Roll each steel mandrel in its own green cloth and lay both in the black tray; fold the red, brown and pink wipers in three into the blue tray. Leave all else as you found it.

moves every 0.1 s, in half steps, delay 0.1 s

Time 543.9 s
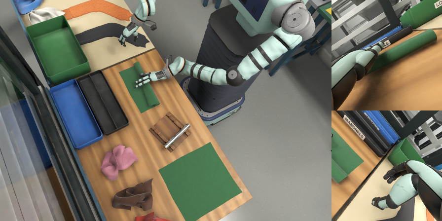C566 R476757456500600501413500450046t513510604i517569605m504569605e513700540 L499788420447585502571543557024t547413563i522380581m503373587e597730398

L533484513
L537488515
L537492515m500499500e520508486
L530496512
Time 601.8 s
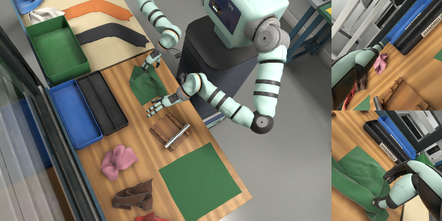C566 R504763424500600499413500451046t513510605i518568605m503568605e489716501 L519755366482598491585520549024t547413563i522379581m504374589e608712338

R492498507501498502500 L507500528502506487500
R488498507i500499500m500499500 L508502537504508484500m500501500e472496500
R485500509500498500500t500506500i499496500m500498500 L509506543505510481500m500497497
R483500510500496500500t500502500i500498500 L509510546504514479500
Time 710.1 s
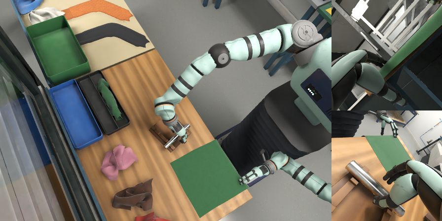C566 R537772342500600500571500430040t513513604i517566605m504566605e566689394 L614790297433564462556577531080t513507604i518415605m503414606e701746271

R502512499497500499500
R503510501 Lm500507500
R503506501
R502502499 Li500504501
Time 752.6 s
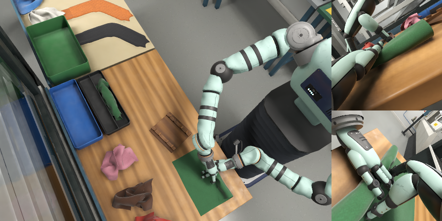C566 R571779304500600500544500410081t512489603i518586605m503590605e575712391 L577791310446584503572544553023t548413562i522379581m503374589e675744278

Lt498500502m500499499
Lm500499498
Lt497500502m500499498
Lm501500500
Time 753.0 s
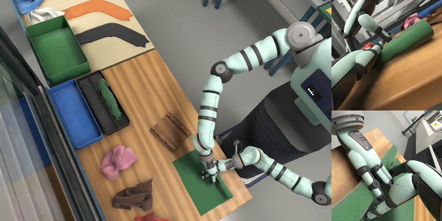C566 R571779304500600500544500410081t512489603i518586605m503590605e575712390 L577791310447584503573544553025t548413562i522379581m503372586e674744278

Lt498500502
Lt497500502
Lt497500502
Lt496500502m499501501
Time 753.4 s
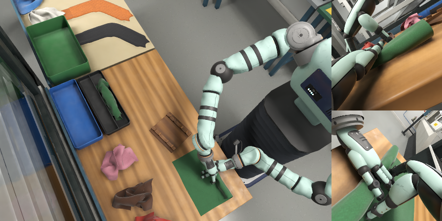C566 R571779304500600500544500410081t512489603i518586605m503590605e575712390 L577791310446584503572544553025t548413562i522379581m504371585e675744278

Lt497501503
Lt497500503
Lm499501501
hold
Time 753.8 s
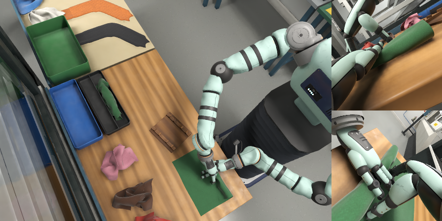C566 R571779304500600500544500410081t512489603i518586605m503590605e575712390 L577791310446584503572544553025t547413562i522379581m504371586e675744278

Lt498500502
Lt497500502
hold
Lt497501503
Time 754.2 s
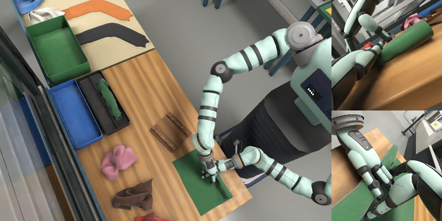C566 R571779304500600500544500410081t512489603i518586605m503590605e575712390 L577791310446584503572544553025t548413562i522379581m503372586e675744278

Lm500499500
Lt497501503
Lt497500502
Lt497500502
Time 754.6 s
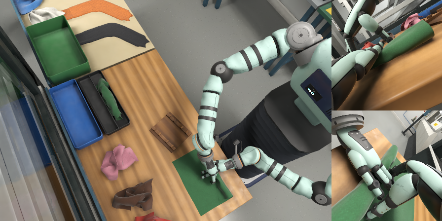C566 R571779304500600500544500410081t512489603i518586605m503590605e575712390 L577791310446584503572544553026t546413563i522379581m504370585e675744278

Lm500502502
Lt497500502
Lm500501501
hold
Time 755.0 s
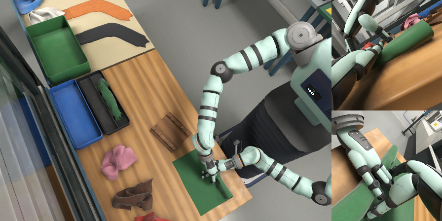C566 R571779304500600500544500410081t512489603i518586605m503590605e575712390 L577791310446584503572544553025t547413563i522379581m504371586e675744278

hold
Lt497500502
hold
R501494502 Lt497500501
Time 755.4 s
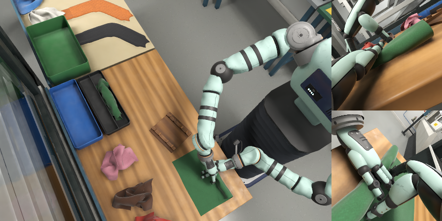C566 R571779304500600500544500410081t512489603i518586605m503590605e575712390 L577791310446584503572544553025t547413563i522379581m504371586e675744278

R500486500 L502506499t497500501
R499476498 L502502499t496500502
R498462497500502500500 L502496499t497500502
R495454499500504500500 L504492500502500499500t497500502
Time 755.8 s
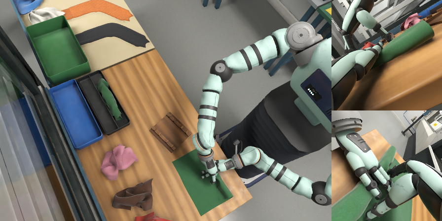C566 R570777304500600500544500410081t512489603i518586605m503590605e574711391 L577791310447584503573544553025t545413563i522379581m504371586e675744278

R493454497500506500500e486468504 L505488501502500499500t498500501
R492456498500510500500t500501500i500502499m500499500 L507486503t501500500
R485460502500516500500 L509486504t503500499
R477464509500522500500t500503501i500501500m500497500 L512488505t503500498
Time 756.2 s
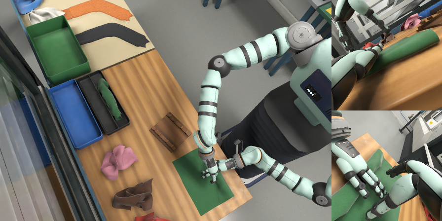C566 R568768303500600500540500408081t512490603i518585605m503589605e570704392 L577789310447585504573543554025t543413564i522379581m504371586e676744277

R471466515500528500500 L513490506
R467470519500532500500t500504501i500500499m500497500 L516492507t501500499
R465476523500534500500t500506501i499500500m501500500 L517492509
R465480523500536500500t500502501i500501500m500499500 L520494509e508500498
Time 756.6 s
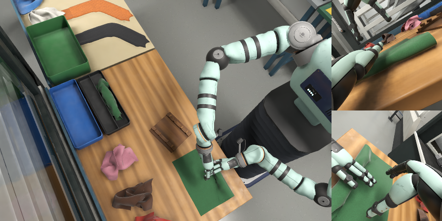C566 R562761306500600500520500402080t512493604i518585606m503586605e567698398 L580788311447585504573543554025t546413562i522379581m504371586e678745277

R467484522500536500500t500501500i500499500 L518494508
R468486521500534500500t500506501i500494501m500498500 L516496507
R470492520500530500500t500502500i500499500m500497500 L516496507
R472494519500530500500t500502500i500497500m500495500 L516496507
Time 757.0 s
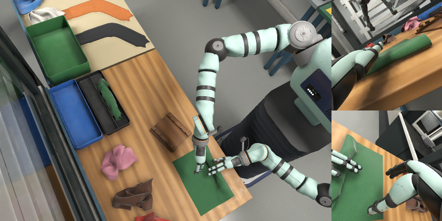C566 R554758311500600500493500400075t513497605i518583606m503585605e565692403 L584787313447585504573543554025t547413562i522379581m504371586e680745277

R475494520501530502500t500500499i500498499m500495500 L515498505
R475494520501530502500t500503500i500498500m500499500 L515498505
R475494520500530500500t500498500i500501500m500499500 L516496507
R475494520500530500500t500501500i500499500 L516496507
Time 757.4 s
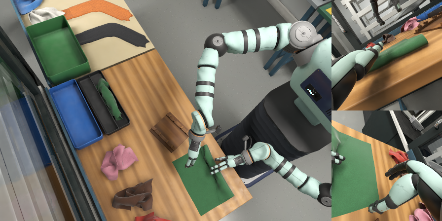C566 R548757315500600500471500404068t513500605i517580605m504581605e565690407 L587787314447585504573543554025t547413562i522379581m504371586e683746277

R475496520500530500500t500505500i500496500m500498500 L512498505
R476496519500530500500t500501500i500499500m500497500 L509498504
R475498517501530502500m500499500 L508500505
R477500516501530502500t500504500i500497500m500498500e500498500 L507502503
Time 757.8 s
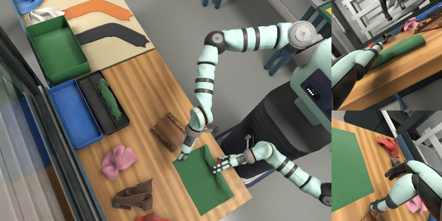C566 R542756319500600500450500414064t513502605i517578606m504579605e565690409 L589787315447585504573543554025t547413562i522379581m504371586e685747277

R483502515500526500500t500502500i500498500m500497500 L505504501
R487502513500522500500t500502500i500497500m500495500 L505506501
R491502508501516502500i501500500m500499500 L504504502
R496500505501510502500t500506500i500496500m500499500 L503502501
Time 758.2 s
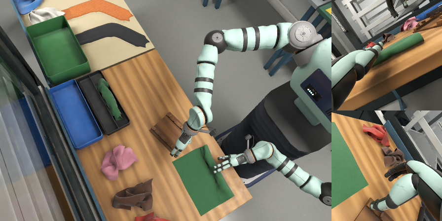C566 R537757323500600500433501426060t513503605i517576606m504576605e565690410 L590788316447585504573543554025t547413562i522379581m504371586e685747278

R499498503500506500500t500501500i500498500m500499500
Rt500502500m500497500
Rt500498500i500501500m500499500
Rt500503500i500498500m500499500
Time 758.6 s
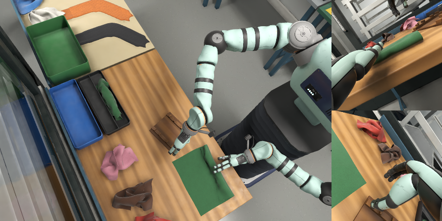C566 R536758323500600500429501429055t513506605i518574606m504573605e565690410 L590789316447585504573543554025t547413562i522379581m504371586e686748278

Rt501511500i500493500m500497500 L501498502
Rt501518498i500488499m500494499 L501500502
Rt500496500i500502500m500501500 L503502501m499500500
Rt499490500 L503504501
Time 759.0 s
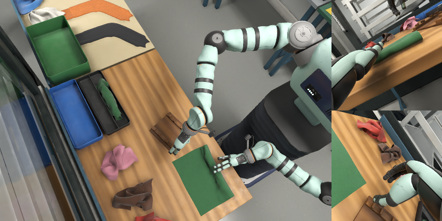C566 R536758323500600500429501429037t513518604i518565605m504569605e565690409 L590789316447585504573543553025t547413562i522379581m504370585e685748278

L502504499m499502501
L498504497
L493502497m499503503
L491502496m499503504
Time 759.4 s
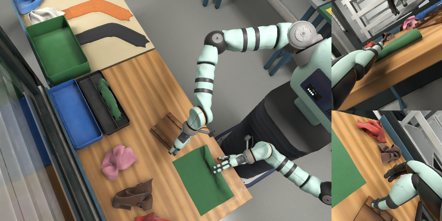C566 R536758323500600500429501429055t512506605i518573606m504573605e565690409 L590790316447585504573543553026t547413562i522379580m504370583e685748278

L489502493i500501501m499503504
L486502492m499504505
L483504491m499503504
L483504491
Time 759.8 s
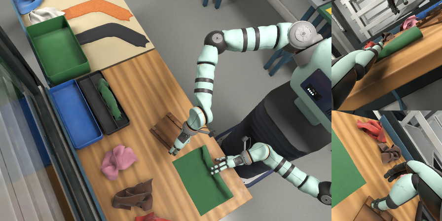C566 R536758323500600500429501429055t512506605i518573606m504573605e565691409 L586790314447585504573543553026t547413562i522379581m504370583e683747279

L483502491m498504505
L483502491
L483504491m498505506
L483504491
